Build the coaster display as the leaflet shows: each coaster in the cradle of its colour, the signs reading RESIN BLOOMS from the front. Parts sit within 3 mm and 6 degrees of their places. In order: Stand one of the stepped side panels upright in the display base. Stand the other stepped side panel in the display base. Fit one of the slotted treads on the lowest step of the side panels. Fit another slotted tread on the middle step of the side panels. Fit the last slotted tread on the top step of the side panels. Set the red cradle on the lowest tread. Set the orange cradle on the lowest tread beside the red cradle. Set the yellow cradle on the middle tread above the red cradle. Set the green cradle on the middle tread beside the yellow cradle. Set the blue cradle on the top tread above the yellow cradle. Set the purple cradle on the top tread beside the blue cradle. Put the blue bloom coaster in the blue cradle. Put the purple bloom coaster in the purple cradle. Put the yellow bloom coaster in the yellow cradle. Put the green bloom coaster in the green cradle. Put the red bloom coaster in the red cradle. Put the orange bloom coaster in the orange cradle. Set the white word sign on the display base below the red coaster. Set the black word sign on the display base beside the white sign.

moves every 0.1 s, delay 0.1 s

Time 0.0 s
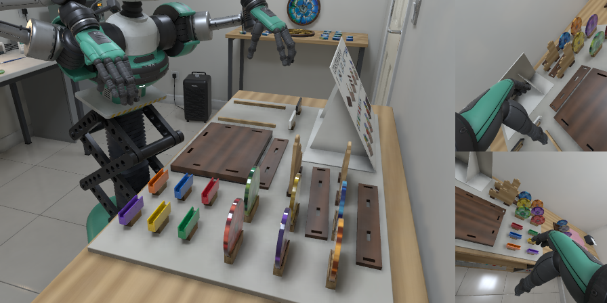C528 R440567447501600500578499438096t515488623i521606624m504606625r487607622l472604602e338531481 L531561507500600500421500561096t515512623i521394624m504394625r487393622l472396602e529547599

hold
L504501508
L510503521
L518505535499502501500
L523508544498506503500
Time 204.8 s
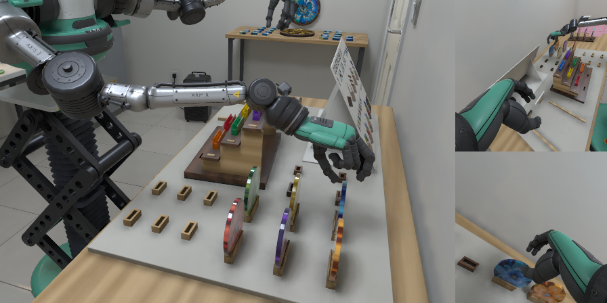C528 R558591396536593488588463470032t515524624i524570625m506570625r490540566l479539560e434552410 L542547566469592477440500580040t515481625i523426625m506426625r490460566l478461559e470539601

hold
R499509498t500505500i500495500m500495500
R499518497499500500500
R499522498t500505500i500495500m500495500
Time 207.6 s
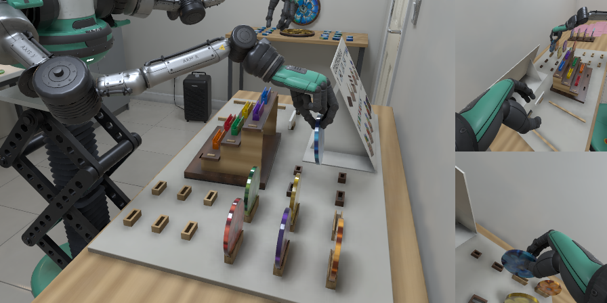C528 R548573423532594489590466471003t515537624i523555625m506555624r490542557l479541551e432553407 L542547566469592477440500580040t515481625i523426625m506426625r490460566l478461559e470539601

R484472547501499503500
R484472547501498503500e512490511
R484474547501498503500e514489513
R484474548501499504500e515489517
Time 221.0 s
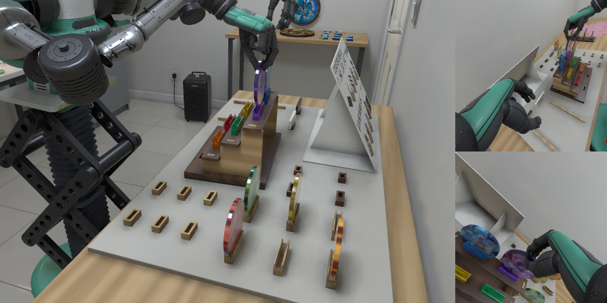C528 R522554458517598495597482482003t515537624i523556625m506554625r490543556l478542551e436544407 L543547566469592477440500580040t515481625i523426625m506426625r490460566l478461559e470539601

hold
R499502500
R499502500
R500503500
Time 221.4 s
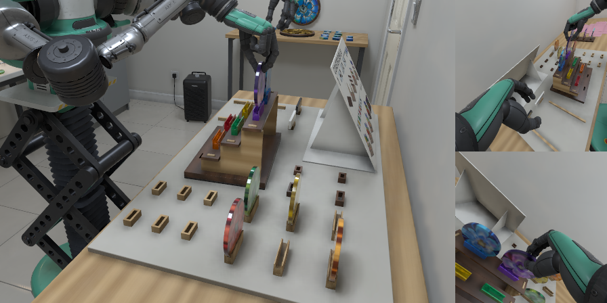C528 R522555458517598495597483483003t515537624i523556625m506554625r490543556l478542551e436545407 L542547566469592477440500580040t515481625i523426625m506426625r490460566l478461559e470539601

R500504500
R500505500
R500504500
R500504500t498520492i499493497m499489494
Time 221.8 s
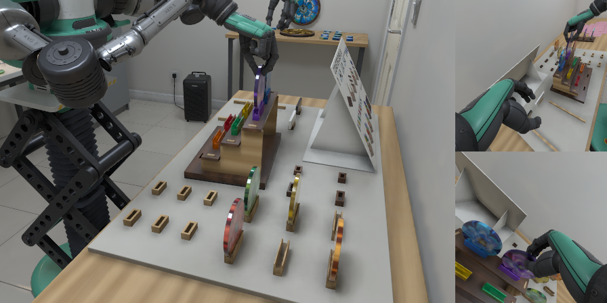C528 R522557458517598495597483483003t515537624i523556625m506554625r490543556l478542551e435545407 L543547566469592477440500580040t515481625i523426625m506426625r490460566l478461559e470539601

R499504500
R499504500
R500504500
R500505500
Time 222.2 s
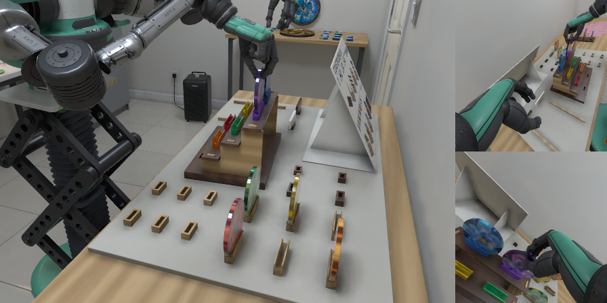C528 R522559458517598495597483483003t515537624i524555625m506554625r490543556l478542551e435546407 L542547566469592477440500580040t515481625i523426625m506426625r490460566l478461559e470539601

R500505500
hold
R499501500
hold
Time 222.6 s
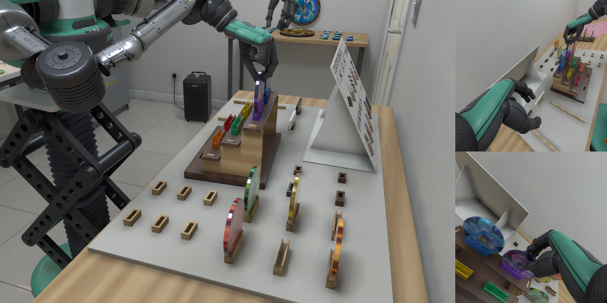C528 R522560458517598495597482483003t515537624i524555625m506554625r490543556l478542551e434547407 L542547566469592477440500580040t515481625i523426625m506426625r490460566l478461559e470539601

hold
hold
R500501500499500497500t499510497i499497499m499494497
R499500500498500493500t501500500i500499500m500499500
R497500501498500490500t500499500i500501500m500501500
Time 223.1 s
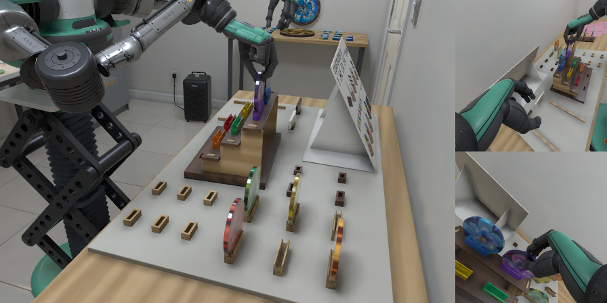C528 R522560458519598494596480483004t515536625i524556625m506554625r490543556l478542551e434547407 L542547566469592477440500580040t515481625i523426625m506426625r490460566l478461559e470539601

R497500501498500489500t500499500i500502500m500502500
R496501501498500490500t499499500i500502500
R496498501498500492500t499498500i500503500m500502500
R496487497t500492499i500509500m500511499r500500503l500498502e498494494
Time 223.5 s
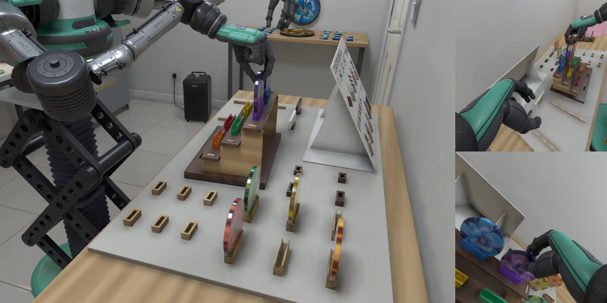C528 R521561458533594491593466484008t515534625i524558625m506556625r490543556l478542551e431550404 L542547566469592477440500580040t515481625i523426625m506426625r490460566l478461559e470539601

R497477492t500488499i500513500m500514499r500499504l501498503e499488493
R494483477500501500500t500491499i500509500m500512500r500498507l501498506e490492485
R491499463501502500500t500495500i500505500e477499477
R495515456501503500500r500500504
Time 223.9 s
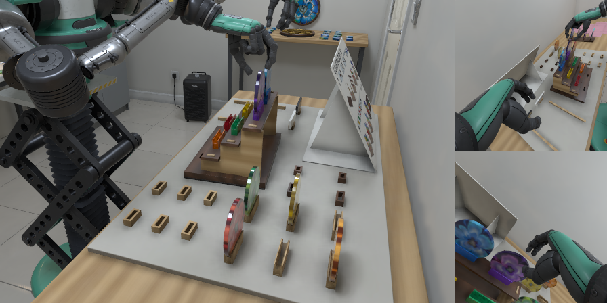C528 R519554452535593489592464483031t515523624i524570625m506570625r490541561l479539556e429547401 L543547566469592477440500580040t515481625i523426625m506426625r490460566l478461559e470539601

R503523455501504500500r500500502l500500502
R511528457501504500500r500500502l500500502
R516529459501504499500
R519528461501504499500r500500502
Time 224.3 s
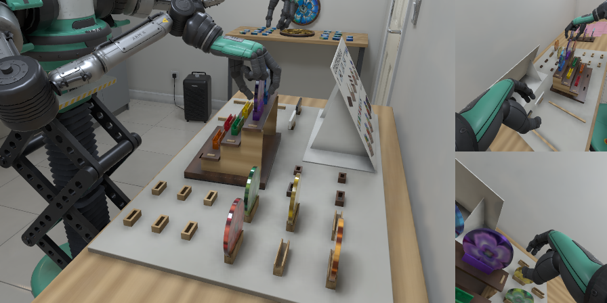C528 R521564434535593489591464478033t515523624i524570625m506571625r490541565l479539559e418550393 L542547566469592477440500580040t515481625i523426625m506426625r490460566l478461559e470539601

R520528461501503500500r500499501
R521527461501503500500
R522528462501504499500e499503501
R522529464500504499500
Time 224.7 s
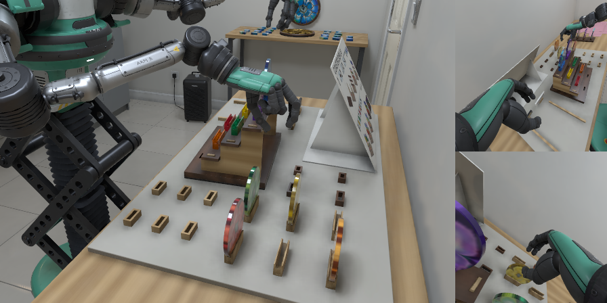C528 R529576418534593489589464473033t515523624i524570625m506571625r490540566l479539559e414553392 L542547566469592477440500580040t515481625i523426625m506426625r490460566l478461559e470539601

R521529466500503499500
R516527473
R511523481
R506517491
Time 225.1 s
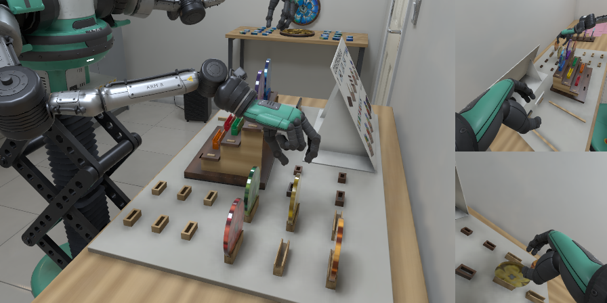C528 R536587404535593488588464470033t515523624i524570625m506571625r490540566l479539559e416554393 L543547566469592477440500580040t515481625i523426625m506426625r490460566l478461559e470539601

R502510497
R500504500
R500502501
hold
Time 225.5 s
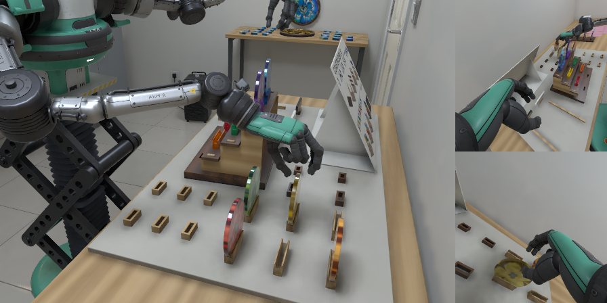C528 R537591403535593488588463470033t515523624i524570625m506571625r490540566l479539559e416556394 L542547566469592477440500580040t515481625i523426625m506426625r490460566l478461559e470539601

hold
hold
R499508499t500505500i500496500m500495500
R498516498500499499500
R498519499m500495500
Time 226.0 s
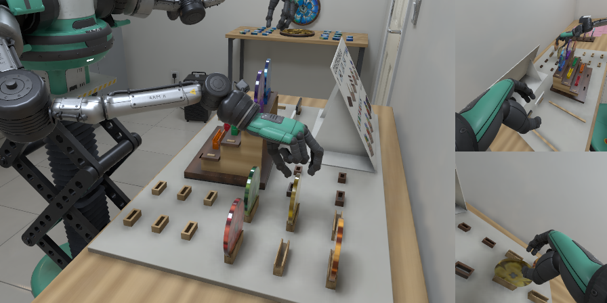C528 R537592403535593488588463470031t515524624i524570625m506570625r490540566l479539559e416557395 L542547566469592477440500580040t515481625i523426625m506426625r490460566l478461559e470539601

R499514499t500504500i500496500m500495500
R500508500t500504500m500495500
Rt500504500i500496500m500495500
Rt500504500i500496500m500495500
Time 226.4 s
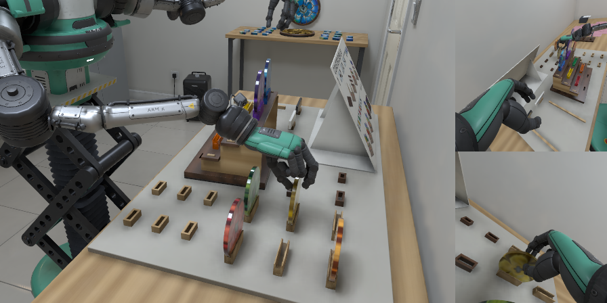C528 R537599402536593488588462471019t515529624i524564625m506563625r490540566l479539559e415559395 L542547566469592477440500580040t515481625i523426625m506426625r490460566l478461559e470539601

Rt500504500i500496500m500495500
Rt500504500i500496500m500495500
Rt500504500i500496500m500495500
Rt500502500i500496500m500495500
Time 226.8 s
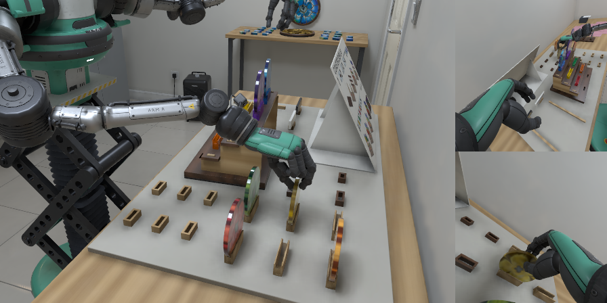C528 R537599403536593488588462471009t515534624i524560625m506557625r490540566l479539559e415559396 L542547566469592477440500580040t515481625i523426625m506426625r490460566l478461559e470539601

Rt500499500i500496500m500500499
Ri500496500
Ri500495500m500501499
Rt500505499i499499500m500498500
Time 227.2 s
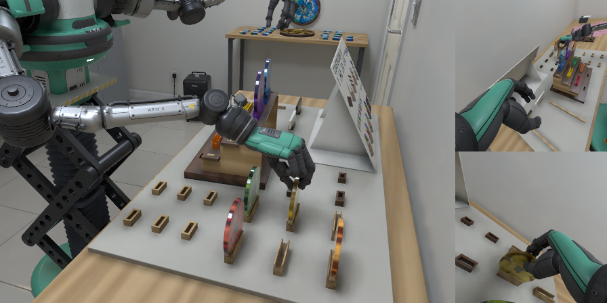C528 R537599403536593488588462471008t515533625i524556625m506556625r490540566l479539559e415559396 L542547566469592477440500580040t515481625i523426625m506426625r490460566l478461559e470539601

Rt501513496i498496498m499494498r500501498l500500499
R500496500t502520493i498493496m499491496r500500497l500500497
R500491500t502521492i498491496m499491495l501500497
R500485500i498491496m500491495r500500497
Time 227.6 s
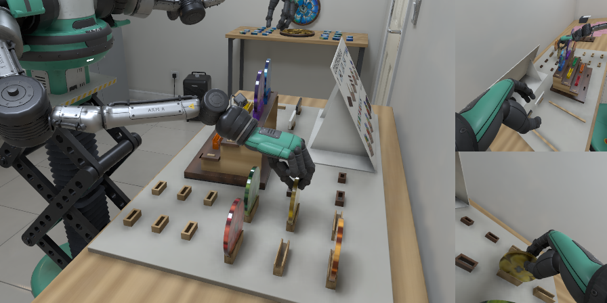C528 R537599403535593488588463471004t515535624i523555625m506555625r490540564l479539558e415559396 L542547566469592477440500580040t515481625i523426625m506426625r490460566l478461559e470539601

R500481501t502519493r500500497l501501498e501491495
R500474507l500500498e503489496
R500467514r500500497l500500498e506489498
R500461524500500501500l500500498e510489501
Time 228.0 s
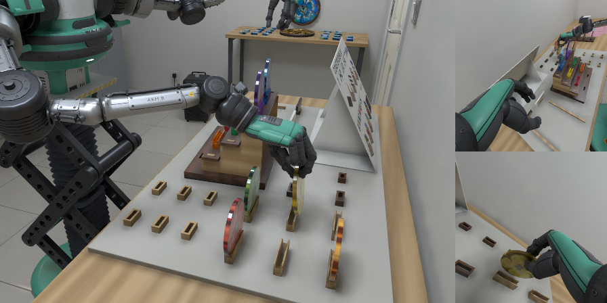C528 R537591403536593488588462471003t515536624i523554625m507554624r490540561l479540555e415556394 L542547566469592477440500580040t515481625i523426625m506426625r490460566l478461559e470539601

R501456529e515488504
R502452533500499502500r500501498l500501498e518486506
R501452533501499503500e521484509
R501453534501499503500e522482511
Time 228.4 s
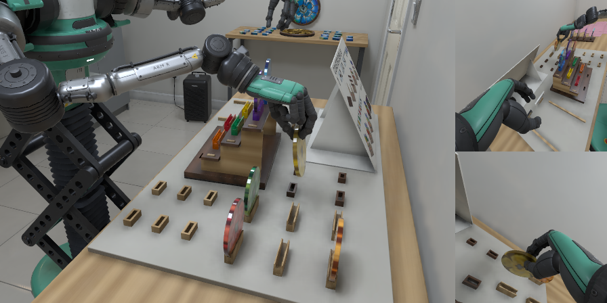C528 R537576413535593488588463471003t515536624i523554625m507554624r490540559l479540553e421551395 L542547566469592477440500580040t515481625i523426625m506426625r490460566l478461559e470539601

R501454534501499503500r499501498l500501499
R500455535500499503500
R499455535500500503500
R498456538501500502500r500502499
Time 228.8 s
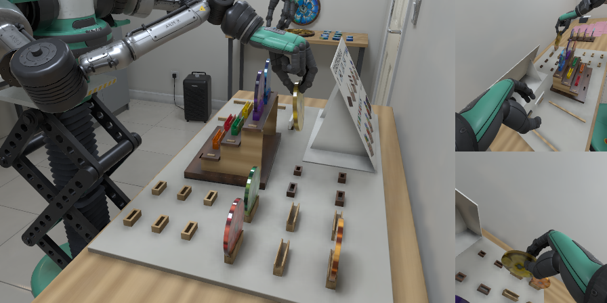C528 R538557427531595490590467472003t515536624i523554625m507554624r490541557l478541552e430544400 L542547566469592477440500580040t515481625i523426625m506426625r490460566l478461559e470539601

R496459539501499502500
R493463542501499503500e520477521
R490466544501499503500
R486471546500499503500
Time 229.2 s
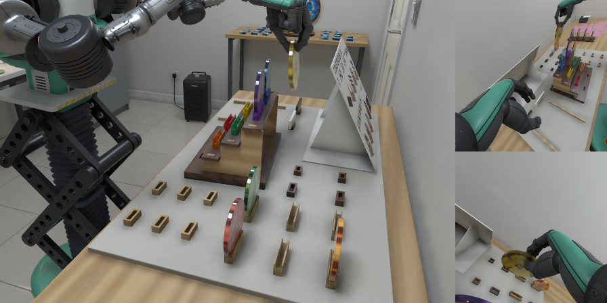C528 R537538445527596492592471472003t515536624i523554625m507554624r490543556l478542551e439535408 L543547566469592477440500580040t515481625i523426625m506426625r490460566l478461559e470539601

R482477548500499502500
R478486549501499502500e512487522
R475495549501499503500e509484518
R474508547501499503500e506484513
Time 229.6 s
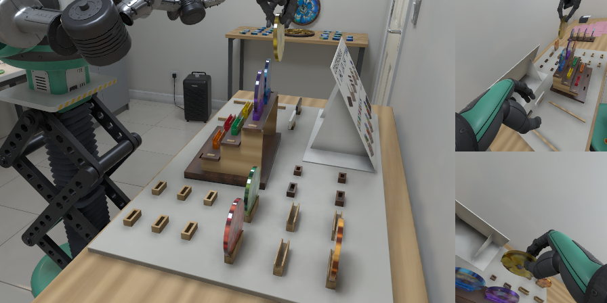C528 R530529465524597493593475473003t515536624i523554625m507554624r490543556l478542551e445529418 L543547566469592477440500580040t515481625i523426625m506426625r490460566l478461559e470539601

R475520543501499503500e504491510
R479534535e503506508
R484544527e502518507
R490552518e500525503
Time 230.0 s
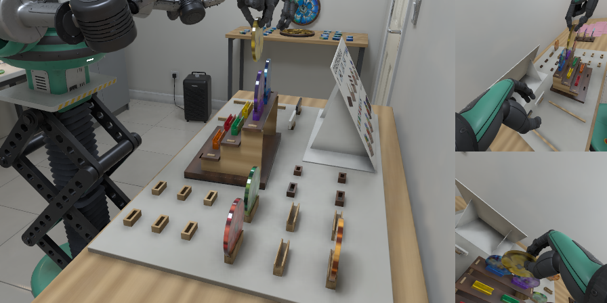C528 R522534481521598494594478474003t515536624i523554625m507554624r490543556l478542551e447525422 L542547566469592477440500580040t515481625i523426625m506426625r490460566l478461559e470539601

R493552511501500501500e498525500
R496547505t501519493i499493498m498492497
R498537502
R499524501
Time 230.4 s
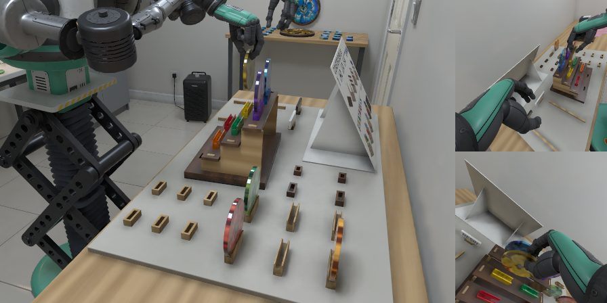C528 R518557488520598494594479473003t515536624i523554625m507554624r490543556l478542551e447535423 L543547566469592477440500580040t515481625i523426625m506426625r490460566l478461559e470539601

R499513501
R499505500
R500502500
hold
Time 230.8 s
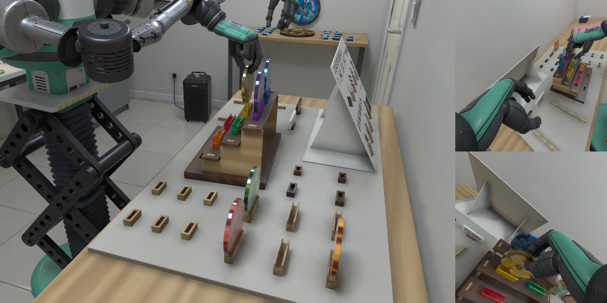C528 R517565489520598494594479473003t515536624i524554625m505554625r490543556l478542551e446539423 L542547566469592477440500580040t515481625i523426625m506426625r490460566l478461559e470539601

hold
hold
R500500500500499500500
R501501502499497501500
R501502502499497501500
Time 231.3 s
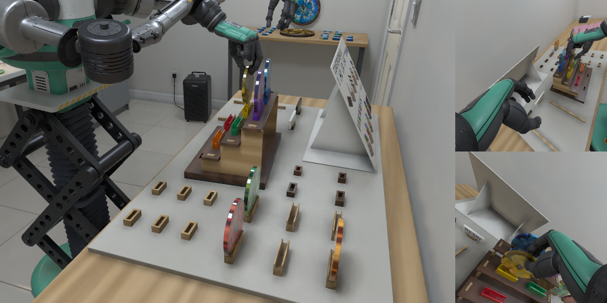C528 R518565489520598495594479474003t515536624i524554625m505554625r490543556l478542551e446539423 L542547566469592477440500580040t515481625i523426625m506426625r490460566l478461559e470539601

R500502501
R500502500
R500502500
R499502500
